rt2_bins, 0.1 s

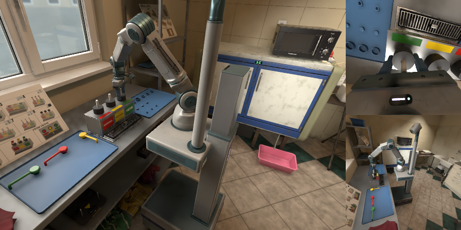R 516 21 957, 0 0 -100, -36 93 0, 55. Base. Camera -289 777 1483, 41 -74 -52, -86 -51 5

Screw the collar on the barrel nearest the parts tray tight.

0 128 128 128 128 128 108 151 128 128 128
